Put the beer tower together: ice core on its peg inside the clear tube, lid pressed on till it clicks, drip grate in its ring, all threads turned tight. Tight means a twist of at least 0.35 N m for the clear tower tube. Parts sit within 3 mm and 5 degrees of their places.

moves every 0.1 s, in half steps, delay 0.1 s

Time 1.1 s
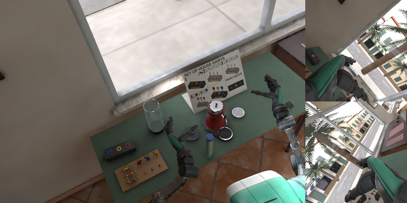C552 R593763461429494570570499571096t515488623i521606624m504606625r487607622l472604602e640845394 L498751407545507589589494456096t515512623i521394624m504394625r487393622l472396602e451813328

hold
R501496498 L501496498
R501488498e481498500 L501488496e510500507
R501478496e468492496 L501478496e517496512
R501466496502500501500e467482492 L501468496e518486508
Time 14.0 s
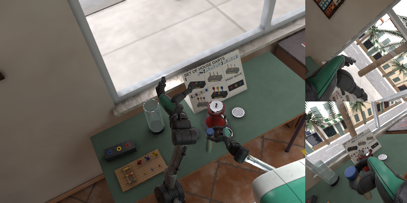C552 R532823431421550536542500591033t515522624i524570625m507570625r490543556l478542551e629805343 L498683407545506589589494455096t515512623i521394624m504394625r487393622l472396602e478761334

R511464533
R515446551501504498500
R519434559501506498500
R522424562500506500500e498478552
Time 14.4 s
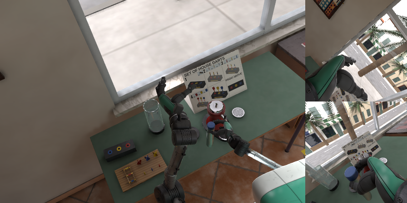C552 R534813440423550539545500589033t515522624i524570625m507570625r490543556l478542551e628803350 L498683407545506589589494455096t515512623i521394624m504394625r487393622l472396602e478761334

R524420562500506500500e501474557
R529416562500506500500
R530418558500506500500
R532416556501506498500
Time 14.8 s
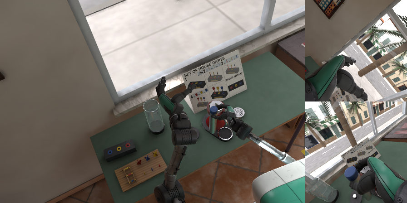C552 R540796454424550542549500587033t515522624i524570625m507570625r490543556l478542551e628798361 L498684407545506589589494455096t515512623i521394624m504394625r487393622l472396602e478761334

R532416556501506498500
R533416555500506500500e497464549
R535418555500506500500e499460550
R536420558500506500500e495458549
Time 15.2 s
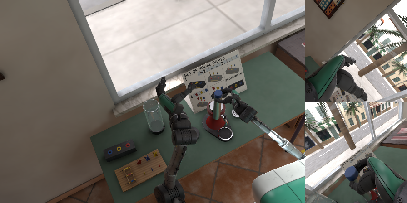C552 R547779466427551545552500585033t516522624i524570625m507570625r490543556l478542551e627791371 L498683407545506589589494455096t515512623i521394624m504394625r487393622l472396602e478761334

R533426563500506500500
R517450571501508498500
R500478571
R484508556500504500500
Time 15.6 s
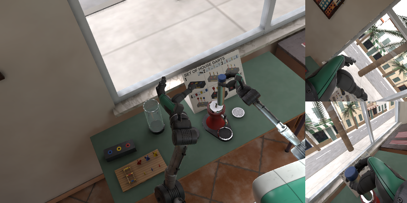C552 R551769481429552548556500583033t516522624i524570625m507570625r490543556l478542551e622782380 L498683407545506589589494455096t515512623i521394624m504394625r487393622l472396602e478761334

R477526533500504500500
R483534514
R493532502
R499530496
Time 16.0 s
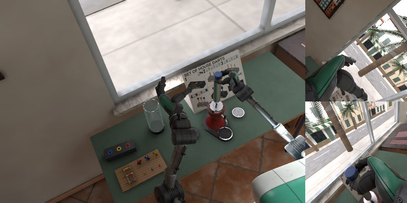C552 R548775486430552549557500582033t516522624i524570625m507570625r490543556l478542551e618782380 L498684407545506589589494455096t515512623i521394624m504394625r487393622l472396602e478761334

R501526496
R501516498
R500506500
hold
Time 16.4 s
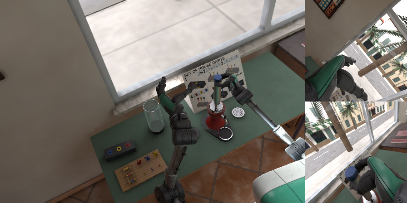C552 R548779486430552549557500582033t516522624i524570625m507570625r490543556l478542551e618783379 L498683407545506589589494455096t515512623i521394624m504394625r487393622l472396602e478761334

hold
hold
R501498496
hold
hold
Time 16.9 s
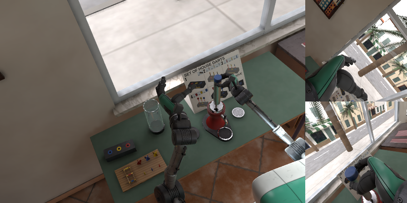C552 R548780486430552549557500582033t516522624i524570625m507570625r490543556l478542551e618783379 L498683407545506589589494455096t515512623i521394624m504394625r487393622l472396602e478761334

hold
R500498500
R500502500
R498502499
R498504499e503498503
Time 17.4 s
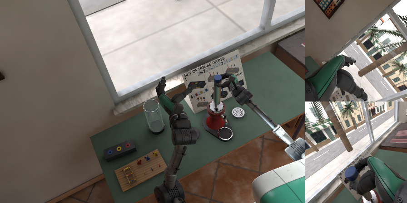C552 R548780486430552549557500582033t516522624i524570625m507570625r490543556l478542551e618783379 L498684407545506589589494455096t515512623i521394624m504394625r487393622l472396602e478761334

R500506500
R503510499
R501512498
R501512498
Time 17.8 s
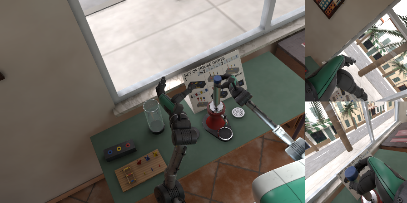C552 R547782486430552549557500582033t516522624i524570625m507570625r490543556l478542551e619784379 L498684407545506589589494455096t515512623i521394624m504394625r487393622l472396602e478761334

R501512498
R501512498
hold
R501500498
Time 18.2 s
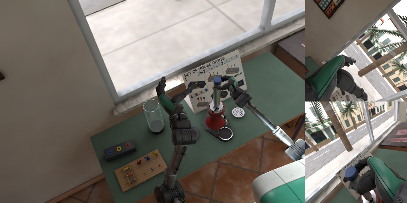C552 R548785486430552549557500582033t516522624i524570625m507570625r490543556l478542551e619784378 L498683407545506589589494455096t515512623i521394624m504394625r487393622l472396602e478761334

hold
hold
R500504500
R497512501
R497516501
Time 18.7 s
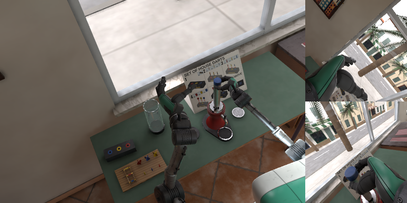C552 R547787486430552549557500582033t516522624i524570625m507570625r490543556l478542551e618785378 L498683407545506589589494455096t515512623i521394624m504394625r487393622l472396602e478761334

R499514502t505535487i497480494m499483493
R500508500498500499500t502513497i499493498m500494498
R503500497t500499500i500501500m500501500
R517488486t500499500
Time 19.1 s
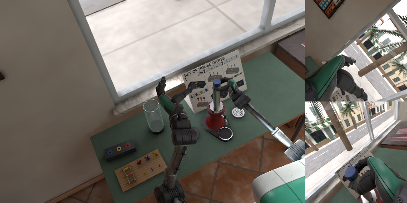C552 R547789486430553548557500582035t515521624i524571625m507571625r490543556l478542551e618785378 L498683407545506589589494455096t515512623i521394624m504394625r487393622l472396602e478761334

R533474477498500499500t500499500i500502500m500502500
R546464468t500499500i500502500m500502500
R551462464t501495499i500505500m500506500r500499501l500499501e554506488
R556464457499502497500t500491500i500510500m500510500r500499502e557506487
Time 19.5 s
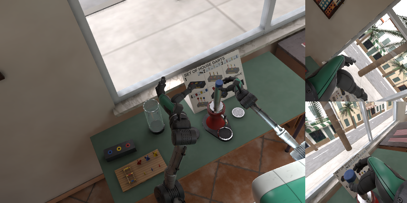C552 R556782480430553548557501582041t515518624i524574626m507574625r490543556l478542551e627787375 L498684407545506589589494455096t515512623i521394624m504394625r487393622l472396602e478761334

R557468453497504497500t500489500i500513500m500513500r500498506l501498505e554506483
R547496437495506494500t500493500i500508500m500508500r500499504l501499503e551516472
R536526425494506492500t500497500l501499506
R519556422492506491500r500498503
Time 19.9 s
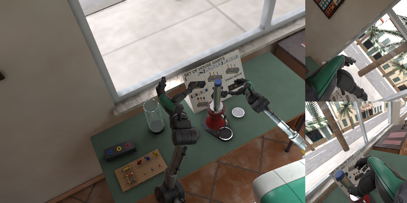C552 R566781468434557550561500580062t515508624i524585626m507586625r490541561l479540555e638790369 L498684407545506589589494455096t515512623i521394624m504394625r487393622l472396602e478761334

R505572426494508492500r500498503l500499504
R498576432494508492500r500499503
R499570439494508492500
R501552450495506494500r500501501
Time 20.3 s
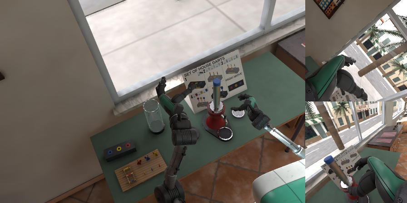C552 R567796453441562551565500576063t515508624i524585626m507586625r490539564l478539559e641797359 L498683407545506589589494455096t515512623i521394624m504394625r487393622l472396602e478761334

R503534463497504497500r500501501e514508477
R504516480r500501501
R502506494498500499500
R500502500r500500501
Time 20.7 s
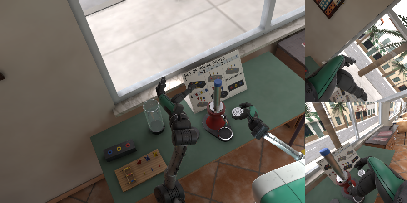C552 R568800448442564551566500575063t515508624i524585626m507586625r490540565l478539559e643798356 L498683406545506589589494455096t515512623i521394624m504394625r487393622l472396602e478761334

hold
hold
hold
hold
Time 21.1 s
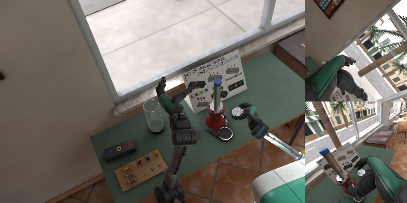C552 R568800448442564551566500575063t515508624i524585626m507586625r490540566l478539559e643798356 L498683407545506589589494455096t515512623i521394624m504394625r487393622l472396602e478761334

B504499498
B509497496
L498500506498500499500 B514496493
B519494491
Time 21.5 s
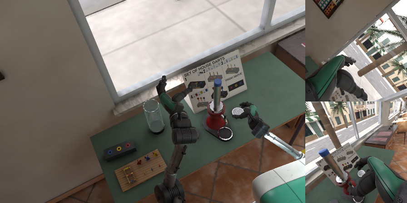C552 R569800451443564552567500574063t515508624i524585626m507586625r490540566l478539559e643798358 L499683410546506589589494454096t515512623i521394624m504394625r487393622l472396602e478760338

L500502508 B524493489
B528491487
B531490484
B535489483
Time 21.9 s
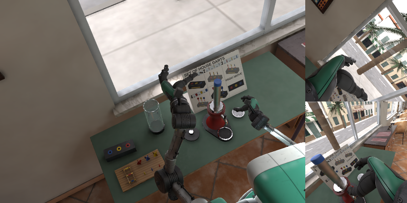C552 R574800464445564554570500572063t515508624i524585626m507586625r490540566l478539559e644798367 L502683425549507587587494451096t515512623i521394624m504394625r487393622l472396602e478760354

B538488482
B540487481
B541487480
B542487479
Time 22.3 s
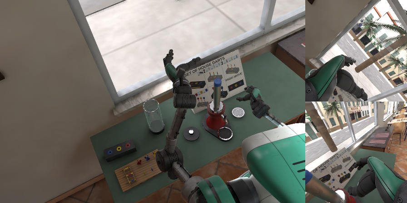C552 R581800481448564556574500568063t515508624i524585626m507586625r490540566l478539559e646798381 L507683447554507584584494446096t515512623i521394624m504394625r487393622l472396602e480760376

B542486479
B542486479
B541487480
B539488481
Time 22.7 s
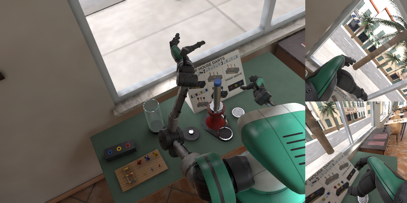C552 R591800499452564560578500563063t515508624i524585626m507586625r490540566l478539559e649798395 L515683469559507580581494441096t515512623i521394624m504394625r487393622l472396602e483760400

B537488482
B534489484
B530491486
B526492487
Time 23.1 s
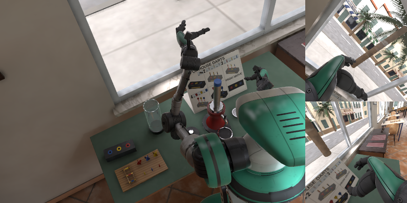C552 R599801513454564562581500559063t515508624i524585626m507586625r490540566l478539559e652798406 L522684487563507577578494437096t515512623i521394624m504394625r487393622l472396602e487760420

B522493489
B517495492
B512497494
B507498497
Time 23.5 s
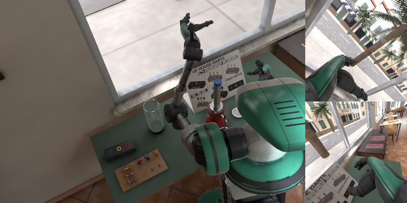C552 R604801520456564563582500557063t515508624i524585626m507586625r490540566l478539559e654798412 L526684496565507576576494435096t515512623i521394624m504394625r487393622l472396602e489760430

hold
hold
L500498494
hold
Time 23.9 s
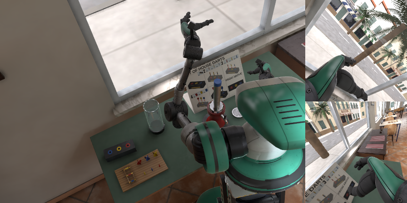C552 R604800520456564563582500557063t515508624i524585626m507586625r490540566l478539559e654798412 L526683496565507576576494435096t515512623i521394624m504394625r487393622l472396602e489760431

hold
hold
Lt500501500i500499500
Lt500506498i500493497m500496498r500499499
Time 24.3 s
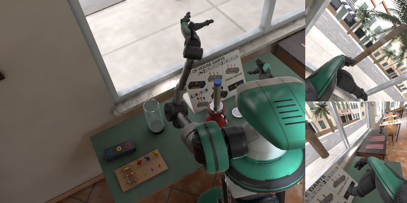C552 R604800520456564563582500557063t515508624i524585626m507586625r490540566l478539559e654798412 L526684497565507576576494435096t515512623i521394624m504394625r487393622l472396602e489760431

Lt500514493i500484491m500489494r500492496l500496497
Lt502520487i500479485m500481487r500484490l499489492
Lt502518486i500483487m500481486r500482488l499485488
Lt497511490i500490490m500488490r500489491l498485486
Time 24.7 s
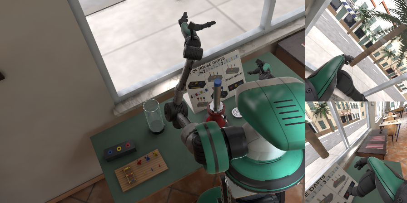C552 R604800520456564563582500557063t515508624i524585626m507586625r490540566l478539559e654798412 L526683496565507576576494435096t517532611i521375613m504376613r487378613l471386595e489760430

Lt498504495i500495494m500494494r500493494
Lt499501498m500498498r500494495
Li500499499l499497496
L494508498498500502500t500495505i500505505m500505505r500506505l501506505
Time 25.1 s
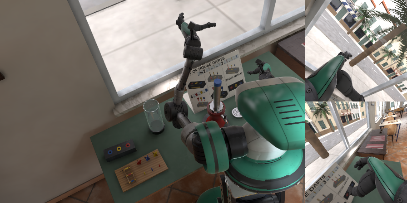C552 R604800520456564563582500557063t515508624i524585626m507586625r490540566l478539559e654798412 L526683496565507576576494435096t515536606i521371607m504370608r487370605l471380589e489760430

L482526497495500510500t500489509i500511510m500511509r500513510
L466548496491500515500t500488510i500512510m500512510r500513510l501506505
L450566495487502521500t500490506i500512508m500512508r500505504l500503502
L442578492482502527500t500494504m500505504r500505503
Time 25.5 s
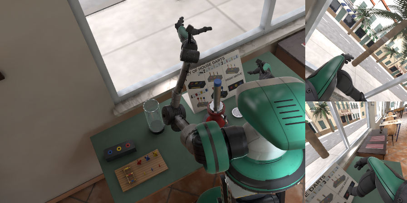C552 R604800520456564563582500557063t515508624i524585626m507586625r490540566l478539559e654798412 L519693496564518575576498435096t515524616i521383618m504383619r487382615l473391599e484765426

L438582492482504529500t500496502m500504502
L436582492482504529500i500502501m500501500l499497498
L436582492482504529500t500492502i500509503m500507502e450526441
L436582492482504529500t500504498i500500501m500500501
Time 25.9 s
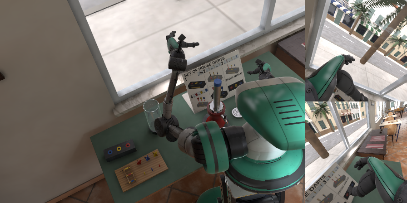C552 R604800520456564563582500557063t515508624i524585626m507586625r490540566l478539559e654798412 L506712494560540569574505433096t515518619i521390621m504388621r487386617l472390598e474772414

L436582494480504527500t500498501i500500501m500499500
L436582494480504527500t500483504i500507502m500504501
L436582494480506527500t500500501i500498499m500499500
L436582494480506527500t500505498i500496498
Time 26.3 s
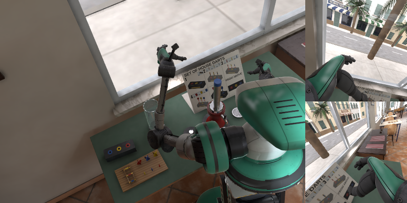C552 R604800520456564563582500557063t515508624i524585626m507586625r490540566l478539559e654798412 L492730492552561560570510429096t515509622i521394623m504390622r487386617l472389598e466776402

L434582494480506527500
L434582494480508527500
L436582494480508527500
L438582496480508527500
